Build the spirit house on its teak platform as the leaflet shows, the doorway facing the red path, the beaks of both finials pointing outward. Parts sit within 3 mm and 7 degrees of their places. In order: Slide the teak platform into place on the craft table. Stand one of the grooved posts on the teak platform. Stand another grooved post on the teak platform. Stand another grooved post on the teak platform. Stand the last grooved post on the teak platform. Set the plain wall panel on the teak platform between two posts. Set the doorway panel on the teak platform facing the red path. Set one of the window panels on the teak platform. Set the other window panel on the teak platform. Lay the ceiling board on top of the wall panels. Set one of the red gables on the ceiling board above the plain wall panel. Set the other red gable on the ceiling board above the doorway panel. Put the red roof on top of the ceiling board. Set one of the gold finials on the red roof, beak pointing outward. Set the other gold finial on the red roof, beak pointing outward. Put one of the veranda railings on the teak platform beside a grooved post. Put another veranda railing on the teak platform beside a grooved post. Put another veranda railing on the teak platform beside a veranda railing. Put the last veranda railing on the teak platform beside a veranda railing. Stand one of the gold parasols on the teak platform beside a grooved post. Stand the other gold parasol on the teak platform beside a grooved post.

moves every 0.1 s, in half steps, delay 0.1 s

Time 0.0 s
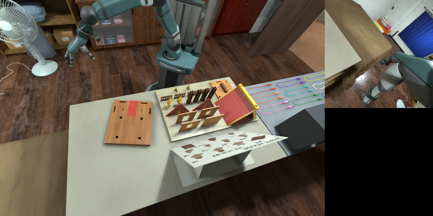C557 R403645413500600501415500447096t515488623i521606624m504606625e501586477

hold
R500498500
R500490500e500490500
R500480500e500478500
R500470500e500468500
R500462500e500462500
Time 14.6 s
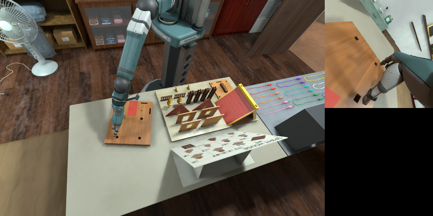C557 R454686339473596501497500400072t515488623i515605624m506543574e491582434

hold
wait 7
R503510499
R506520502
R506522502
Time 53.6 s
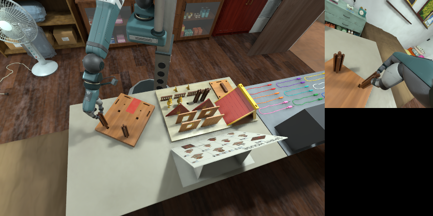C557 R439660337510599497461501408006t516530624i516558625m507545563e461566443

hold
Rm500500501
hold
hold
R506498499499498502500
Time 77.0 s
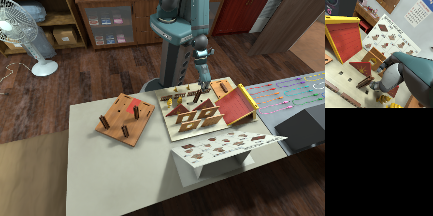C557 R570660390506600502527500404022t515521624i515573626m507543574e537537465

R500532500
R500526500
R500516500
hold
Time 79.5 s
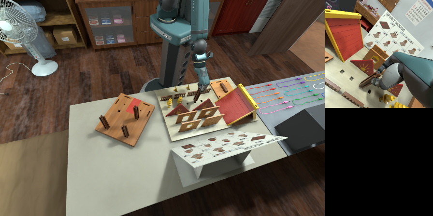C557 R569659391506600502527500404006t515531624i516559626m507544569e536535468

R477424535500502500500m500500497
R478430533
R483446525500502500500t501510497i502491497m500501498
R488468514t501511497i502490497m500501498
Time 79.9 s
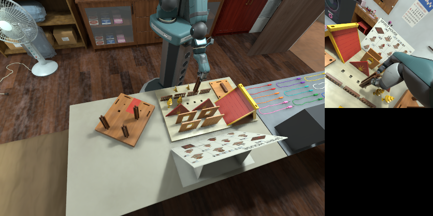C557 R564643398506600501526499403006t515530625i516559626m507544565e531526481

R494488506t501510497i501491497
R499498502t500507498i500493498
hold
Rt501507498i501493498
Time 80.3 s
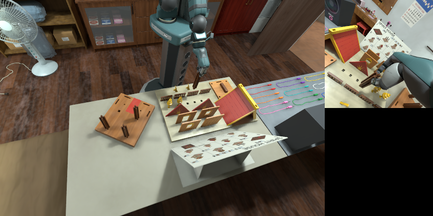C557 R564641399506600501525500403007t515530624i516559626m507545564e530525483

B501500497
B503500487
B507500473
R497500498 B510500460
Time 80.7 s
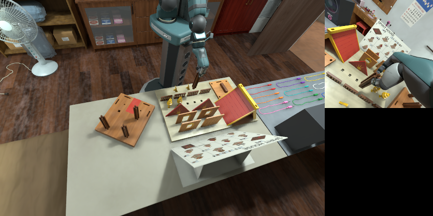C557 R558641397505600501522500402007t515530624i516559626m507545564e527525482

B513499448
R497500501 B515499439
B517499433
B518499429
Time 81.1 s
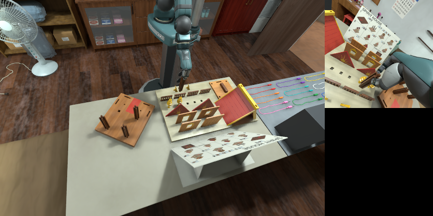C557 R533641391506600500506500400007t515530624i516559626m507545564e514525479

B519499426
B519499427
B518499431
B516499438
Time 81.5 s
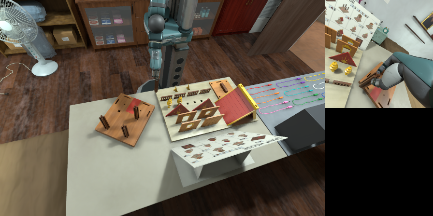C557 R496641389506600499484500401007t515530624i516559626m507545564e498525479

B513499448
B510499458
B507500471
R502500501 B504500485
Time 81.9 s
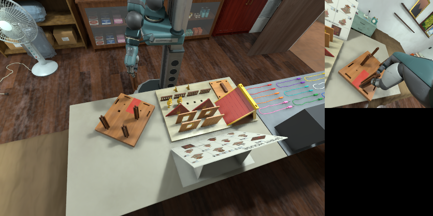C557 R470641392505600498469500405007t515530624i516559626m507545564e488525481

R503500499
hold
hold
hold
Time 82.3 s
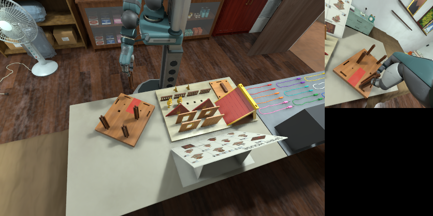C557 R470641392505600498468500405007t515530624i516559626m507545564e487525481

R487510484500502500500
R474520463500504500500
R460532445500506500500
R449538435499506502500
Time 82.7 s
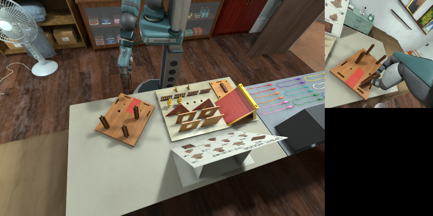C557 R466644387506600498466500406007t515530624i516559626m507545564e485530474

R446540430497506501500t500508498i501492497m500500501
R444540429497506501500t501509498i502490497m499500500
R449538435497506501500t501511497i502489496m500500499
R456534447t501512497i502488496
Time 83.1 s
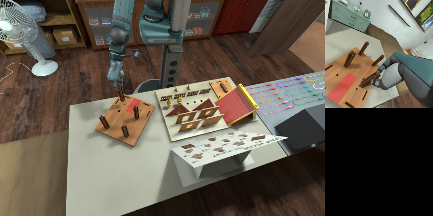C557 R454653372505600497462500408007t515530624i516559626m506545564e478541460

R473528468499502502500t501514496i502487495
R487524487t501515496i502486495
R495516497t502513496i502488496
Rt501509498i501493498
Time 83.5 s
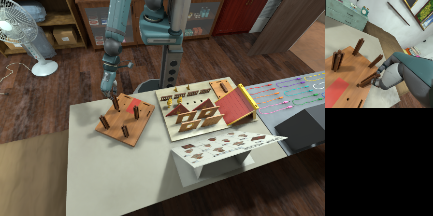C557 R450660366505600497461499408006t515531624i516558625m507545563e476546455

Rt501507498i501494498
R499500502m500500501
hold
hold
hold
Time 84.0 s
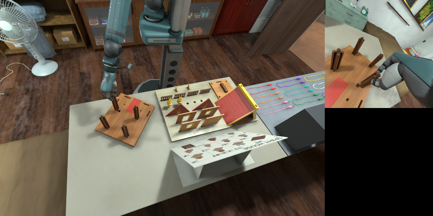C557 R449660366505600497461499408007t515531624i516559626m507545564e475546455

R508500498501500498500
R515500496
R512500496
R506500499
R502500501500500500500
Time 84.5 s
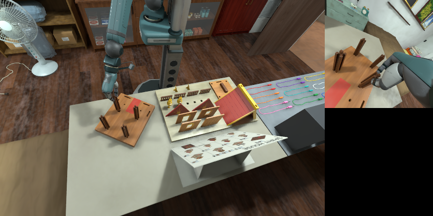C557 R451660365506600497461500408007t515531624i516559626m507545564e476546455

hold
hold
R500504500
R500510500
